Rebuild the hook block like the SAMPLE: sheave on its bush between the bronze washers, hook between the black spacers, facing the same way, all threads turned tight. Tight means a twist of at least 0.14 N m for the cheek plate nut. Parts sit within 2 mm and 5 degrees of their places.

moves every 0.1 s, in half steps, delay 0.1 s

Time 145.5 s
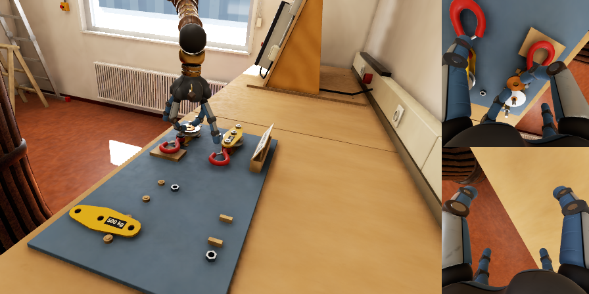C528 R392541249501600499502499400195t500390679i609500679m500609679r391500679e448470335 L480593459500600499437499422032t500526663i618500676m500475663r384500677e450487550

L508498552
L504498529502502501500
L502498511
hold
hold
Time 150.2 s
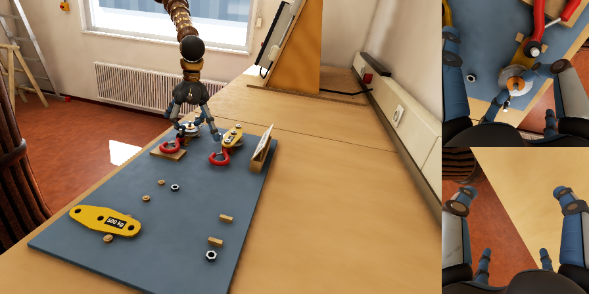C528 R392540249501600499502499400195t500390679i609500679m500609679r391500679e448471335 L478603479500600499434500425045t500533662i637500665m501468663r364500665e437489565

L497488500r496500496
L498476499i504500496
L498464499r499500499
L497458500r495500496
L497462500i505500496r495500496e497486500
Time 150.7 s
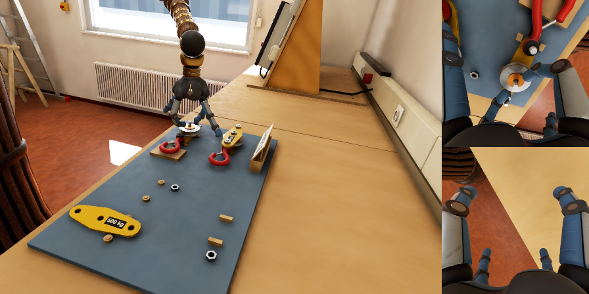C528 R392540249501600499502499400195t500390679i609500679m500609679r391500679e448471335 L478598479500600500434500425046t500533662i643500660m500468663r358500662e436486566

Re500502503 L497472500i503500497
L497486500i503500497
Li501500499
L497502500
hold
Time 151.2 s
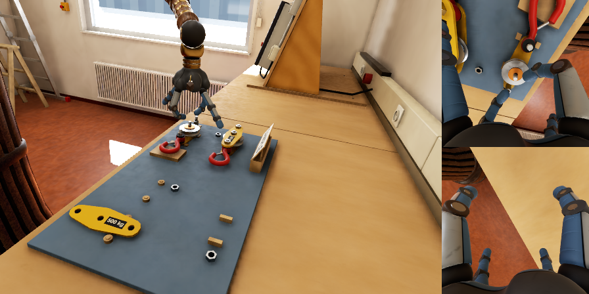C528 R392541249501600499502499400195t500390679i609500679m500609679r391500679e448470335 L478592479500600499434500425046t500533662i646500657m500468663r355500659e435482567

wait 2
Lt500503503i498500502m500496503r500500499
Lt500519513i490500508m500480512r508500506
Lt500546519i477500516m500452519r518500513
Lt500565514i469500519m499437514r526500515
Lt500556504i473500514m499442504
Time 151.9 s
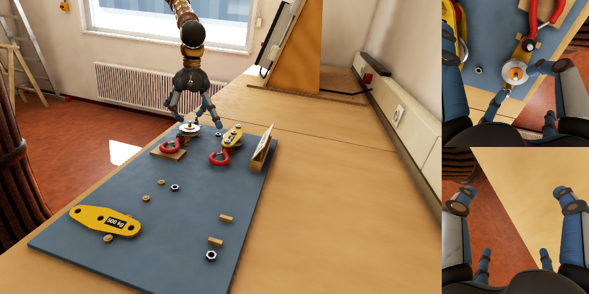C528 R392540249501600499502499400195t500390679i609500679m500609679r391500679e448470335 L478592479500600500434500425083t500552675i637500665m501449675r366500668e435482567

Lt500534497
Lt500514497i492500503m500483497r507500502
hold
Lr504500501
hold
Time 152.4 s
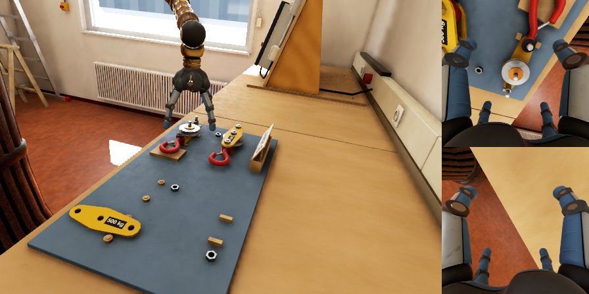C528 R392540249501600499502499400195t500390679i609500679m500609679r391500679e448470335 L478592479500600500434500425195t500610679i610500679m500391679r388500678e435482567

L495500489t500489500i494500500m500506500r507500500
L493500471t500488500i489500500m500511500r511500500
L490500449t500489500i489500500m500511500r512500500e535520468
Re502504504 L487502425t500493499i489500499m500510499r511500499
L483504410t500495500i489500500m500510500r511500500
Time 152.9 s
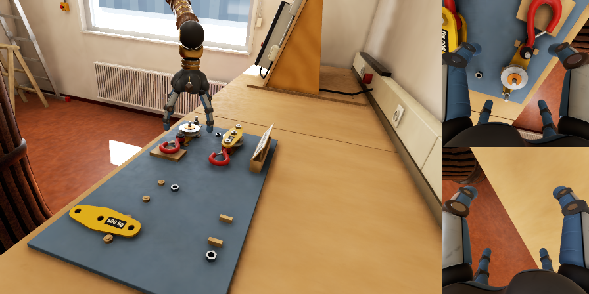C528 R392540249501600499502499400195t500390679i609500679m500609679r391500679e448470335 L477592473500600500434500425179t500598679i600500679m500400679r400500679e439484563

L480504400t500495500i489500500m500511500r512500500
L480500396t500495500i488500500m500511500r512500500
L477504396t500493500i489500500m500511500r510500500
L479502397t500493500i495500500m500504500r505500500
L481502399t500492500i496500500m500504500r503500500
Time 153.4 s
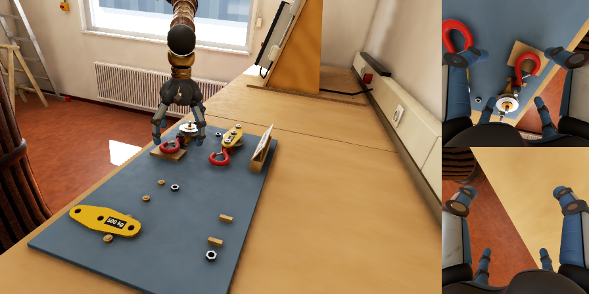C528 R392541249501600499502499400195t500390679i609500679m500609679r391500679e448471335 L473594446500600500434500425154t500589679i583500679m500416679r417500679e455490543

L481502399t500501500m500501500r502500500
L481504399t500500501i492500500m500508500r508500500
L479504397t500500499i499500500m500501500r501500500
L479502397t500498500
L481502399t500495499i503500500m500498500
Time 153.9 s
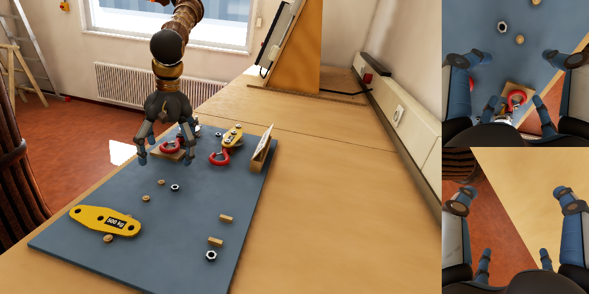C528 R392541249501600499502499400195t500390679i609500679m500609679r391500679e448471335 L468595417500600500434500425144t500585680i577500679m500422679r423500679e466494517

L481502399t500496500r498500500
L480502400
L481504401e507520400
L481504401e501522401
L480502400498500499500e496520397
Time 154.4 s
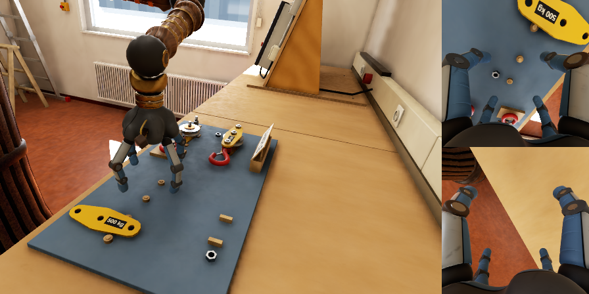C528 R392541248501600499502499400195t500390679i609500679m500609679r391500679e448471335 L463596388500600500434500425140t500580679i579500679m500420679r421500679e471498489

L481502399e491518398
L481502399
L481502401
L480502400
L482502404
